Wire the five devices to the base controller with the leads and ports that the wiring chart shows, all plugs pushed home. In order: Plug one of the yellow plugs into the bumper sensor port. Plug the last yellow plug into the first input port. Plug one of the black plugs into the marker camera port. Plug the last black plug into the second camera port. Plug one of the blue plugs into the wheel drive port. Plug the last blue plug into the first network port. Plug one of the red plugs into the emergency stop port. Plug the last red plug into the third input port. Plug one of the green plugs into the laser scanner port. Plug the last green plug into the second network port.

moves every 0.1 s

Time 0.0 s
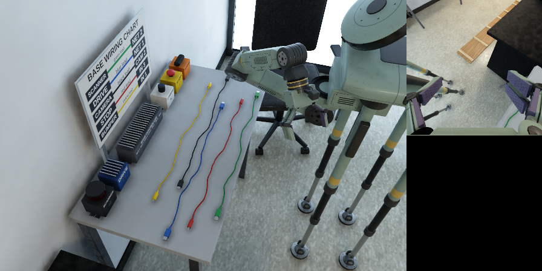C548 R588701438526578443408502460120e541710536

hold
R500497500
R500491500e500491500
R500482500e500482500
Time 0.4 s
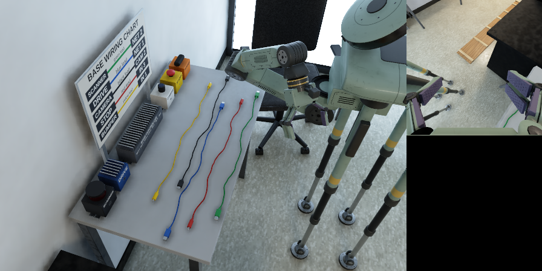C548 R588699438526578443408502460120e542709536

R501475500e500475500
R500472500e501473499
R500475500e500476499
R500478500e500478500
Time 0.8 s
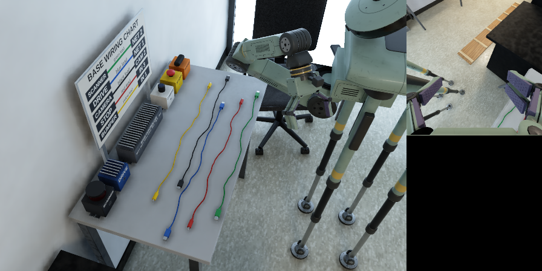C548 R588688438526578443408502460120e542699535

R500479500e500479500
R500484500e500482501
R500493500e499490501
hold
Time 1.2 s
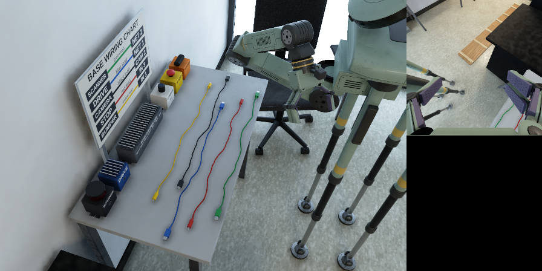C548 R588683438526578443408502460120e541692536

R500500500
hold
hold
hold
B500504499
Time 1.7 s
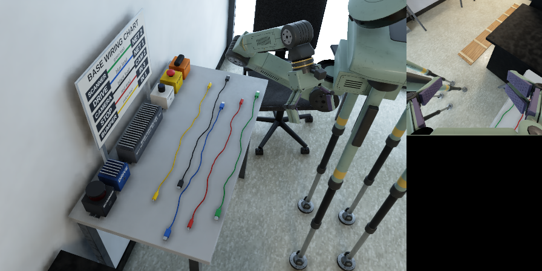C548 R588683438526578443408502460120e541692536

B500510499
B500517498
B499524497
B499530495
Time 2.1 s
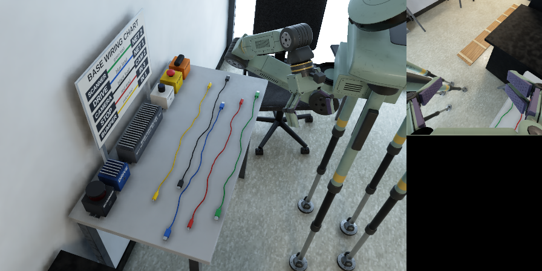C548 R586683433526578443408502461120e540692531

B499535495
B500538494
B500541494
B499542494
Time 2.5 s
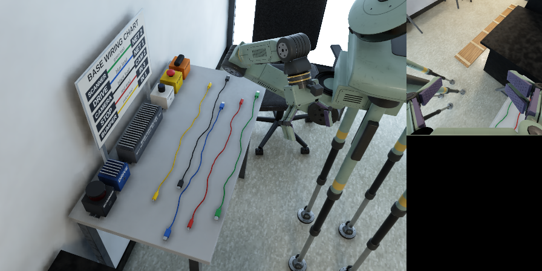C548 R581683419525578443407502462120e537692518

B499542494
B499541494
B499539494
B499534495
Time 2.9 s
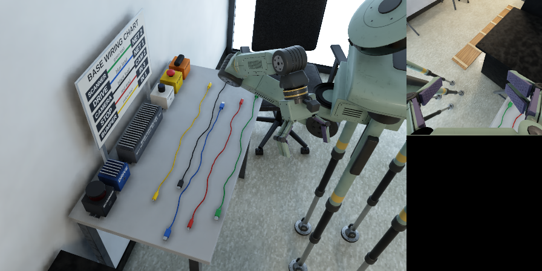C548 R576683404524578442407502464120e533692504

B500529496
B500523497
B500517497
B500510498
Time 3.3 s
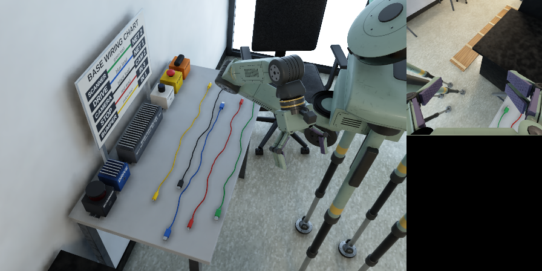C548 R572683396523578442406502465120e530692495

hold
hold
hold
hold
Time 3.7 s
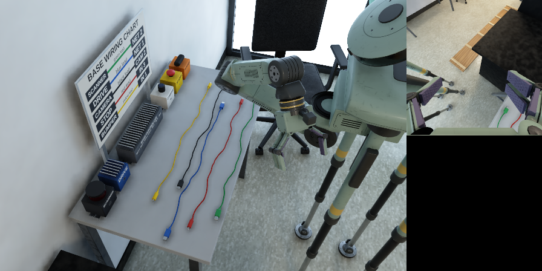C548 R572683395523578442406502465120e530692495

hold
hold
R494502504501505500460
R487504508501510500460
R479505512502515501460
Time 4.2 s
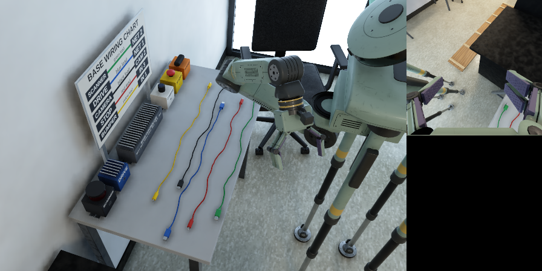C548 R570683397519579441404502471114e532692498

R473507515502519501460
R469509518502521501460
R468509520502520500460
R467509521502520500460
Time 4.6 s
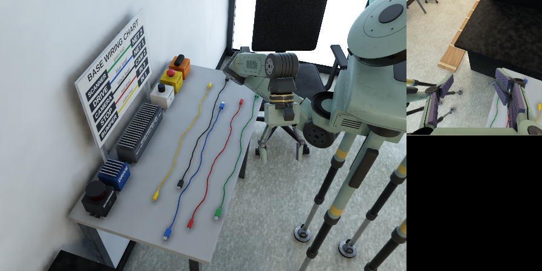C548 R558687404502580440400502498080e539692510

R466510521502521500460
R467510522502521501463e519504525
R469510523501520500500
R470511525501521500500
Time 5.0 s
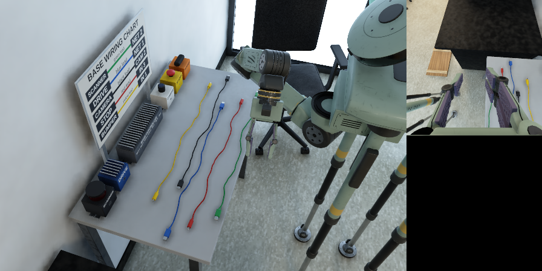C548 R544691413486581444404502527043e547694520

R471511527501521500500
R473511528500521501500
R474511529500521501500
R476511530500521501500
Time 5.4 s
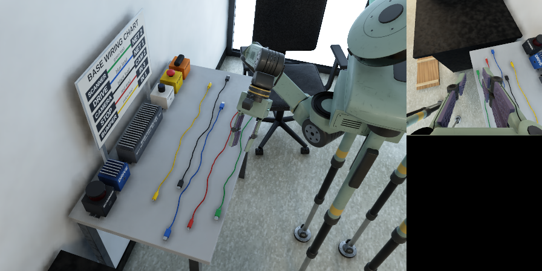C548 R533695424469581451416502555034e557695530

R478511531500520501500e523506517
R479512532500520501500e523506516
R481513533500521500500e524504515
R483512534500521500500
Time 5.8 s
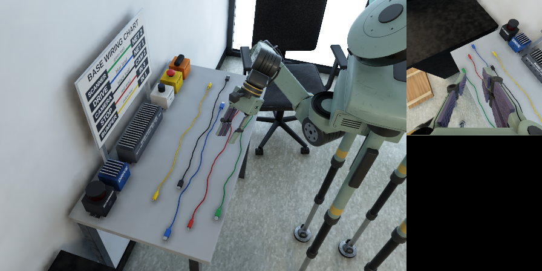C548 R524700437456581461436502576034e567698537

R484513535500521501500
R485512536500520501500
R487512535500520501500
R488513537501521501500
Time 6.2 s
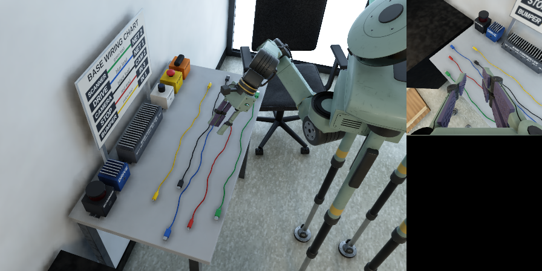C548 R518706452446580475460502592034e578700542

R490513537501521501500
R491512538500521500500
R492512538500521500500e520502506
R493513537501521500500
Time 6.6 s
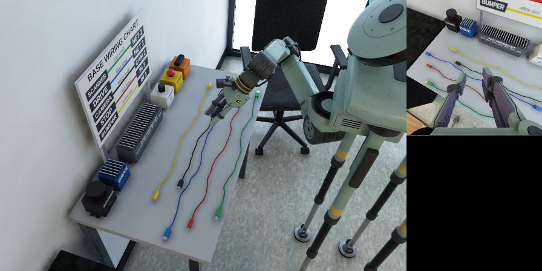C548 R514711468440580492489502599034e588700545

R495513537501521500500
R496512538501521500500
R497512538500520500500
R498513538500520499500
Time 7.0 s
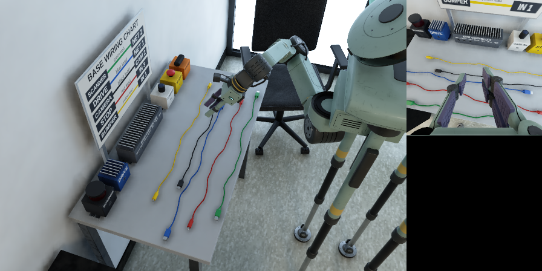C548 R512716483441580510519501598034e595700547

R499513539500521499500
R499512538500521499500
R499512538500521498500
R500512538499520497500
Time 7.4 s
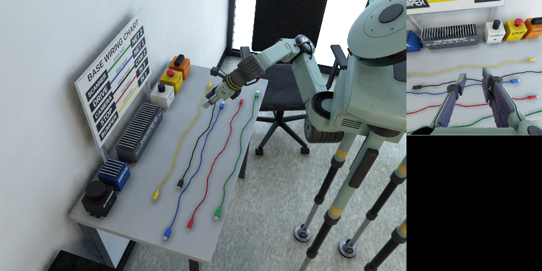C548 R512721497447581524543501590034e601699547

R500512538499520497500e513484497
R500513539499521498500e514482497
R500512538499521498500
R500513538497520497500
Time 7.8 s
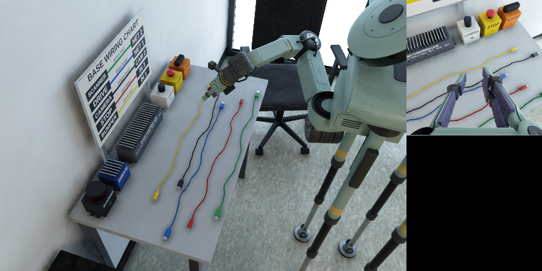C548 R512727515461584538570501571034e605694546

R500513537497520497500
R500513537497520497500
R500512536496520497500
R500513536495519497500e500490497
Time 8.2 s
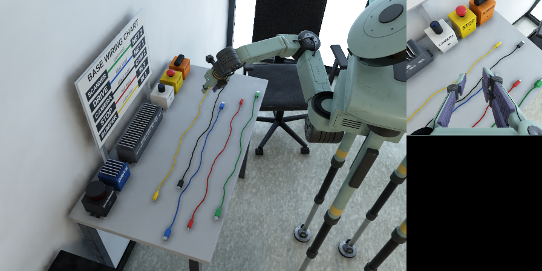C548 R512732530476588542587500548034e605694546

R500513537495520498500e501488497
R500513538495520498500e498496499
R500513537494519498500e494505501
R500514537493519499500
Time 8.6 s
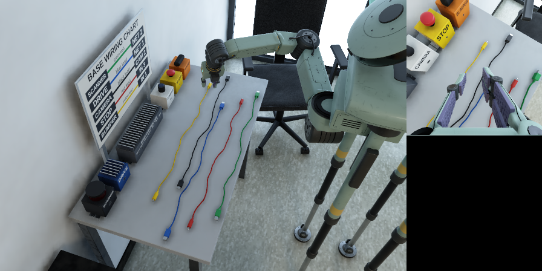C548 R512738546491592539598500522034e604692546

R500514536493519500500
R500514535493519500500
R500514535493518500500
R500514532492518500500
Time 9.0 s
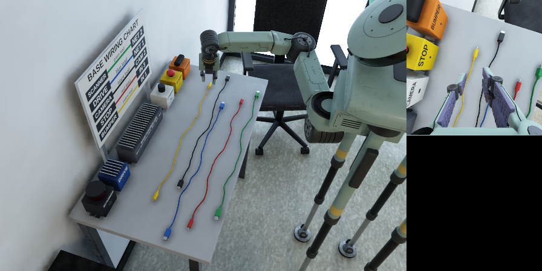C548 R512744560501595530600500495034e601697547

R501513528492518501500
R501511521493516502500
R501510516495513502500
R501508510497508501500
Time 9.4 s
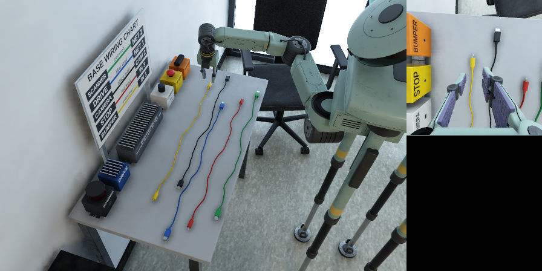C548 R512749570505598518596500472034e598701547

R501506506498504501500
R501504503499502501500
hold
R500501500
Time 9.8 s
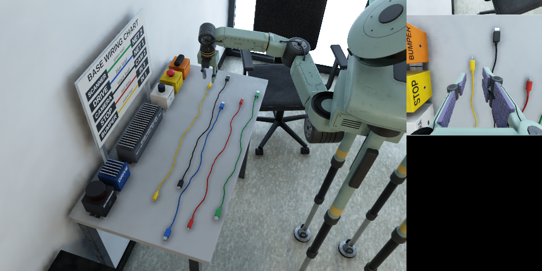C548 R512751572505599516595500468034e598702547

hold
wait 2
R499505501500500500493
R499511503
R499519504
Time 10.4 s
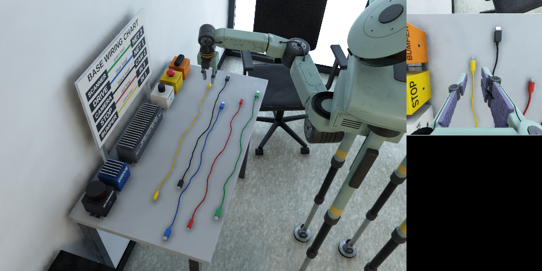C548 R512753572505599516595500468027e598703548

R499523505
R499524504
R499521503
R500515502
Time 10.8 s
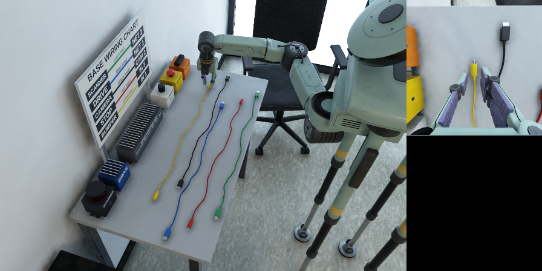C548 R512762574505599516595500468027e597708548

R500510502
hold
R500501500
hold
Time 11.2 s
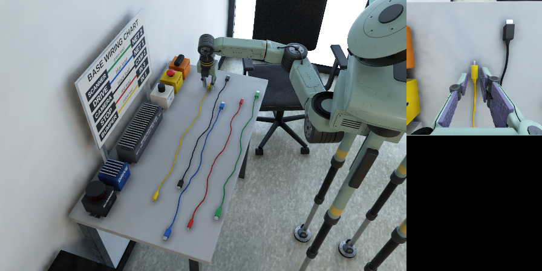C548 R512765574505599516595500468027e598709548

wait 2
R500502500
R500504500
R500505500501500499500
R500505499
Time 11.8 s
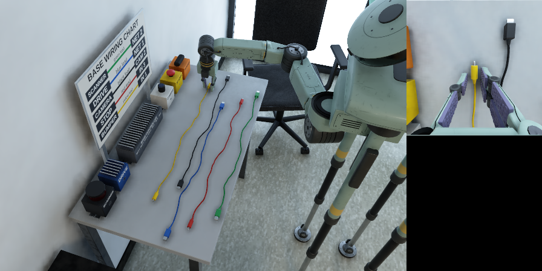C548 R512766574506598517595500468027e597709548

R500500500500500500500
hold
hold
hold
hold
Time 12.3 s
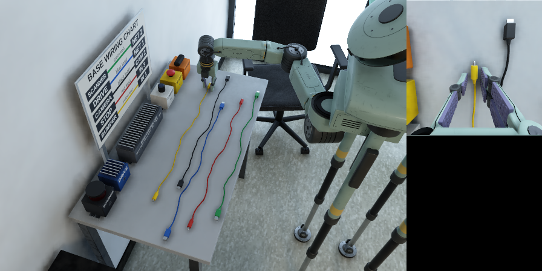C548 R512766574506598517595500468027e597709548

hold
R500501500500500500497
R500501499
R500501499500500500474
hold
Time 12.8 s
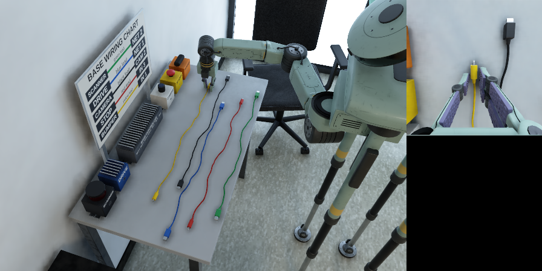C548 R512766574506598517595500468017e597709548

hold
hold
hold
hold
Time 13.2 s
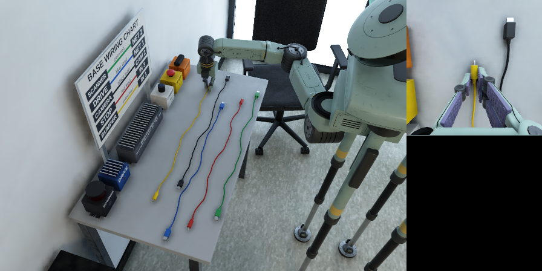C548 R512766574506598517595500468013e598709548

hold
hold
hold
R500495500
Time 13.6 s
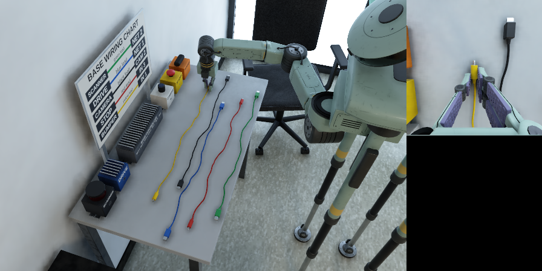C548 R512766574506598517595500468013e598710548

R500490501501499500500
R499489502503496499500
R499492504505492498500
R499494506507488498500
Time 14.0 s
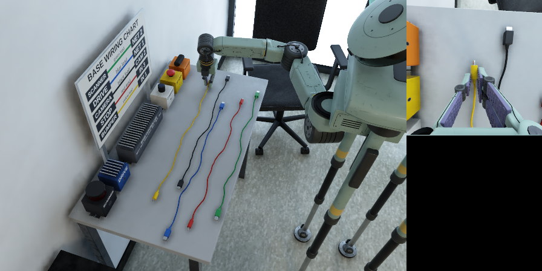C548 R511762575506597522597500476013e597707548

R499493508509484498500
R499493508510482499500
R498493508510482500500
R498493508509482500500
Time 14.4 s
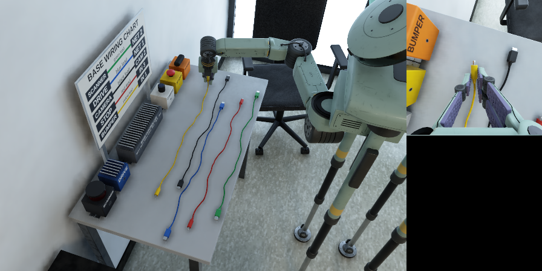C548 R511759578500593536600500500013e601704548

R498493509509482500500
R499495509508481501500
R499496509506481502500
R500496510505480502500
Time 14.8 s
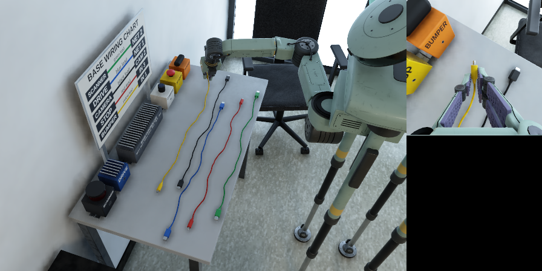C548 R510757582488589544596500527013e607702548

R499497510505480502500
R499498510504481502500
R499499510503481502500
R500499510502480501500
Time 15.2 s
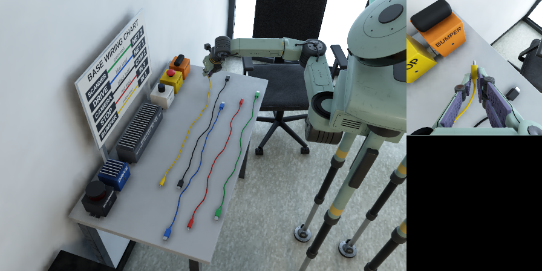C548 R510756586473586543585500553013e615704548

R500500510502480501500
R499500510501479501500
R498500509501480502500
R497500509501480502500
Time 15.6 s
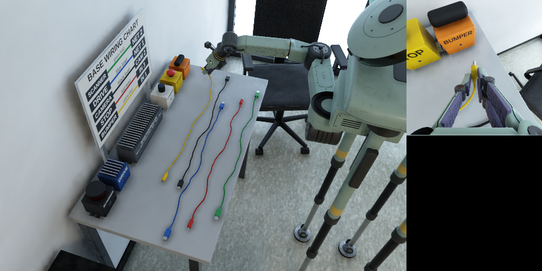C548 R509756590461585535566500575013e621708548

R496501508501480501500
R495502507501479501500
R494502505501480502500
R495501503501483502500
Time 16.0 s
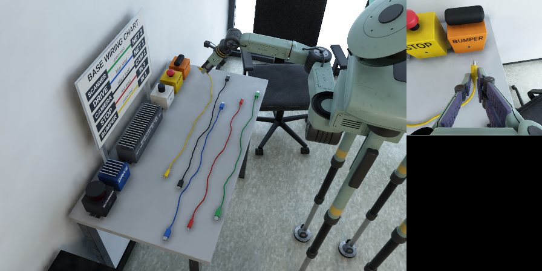C548 R507757593451584523543500590013e623713548

R496501502501486502500
R497501501501491501500
R497501500501495501500
R498500500
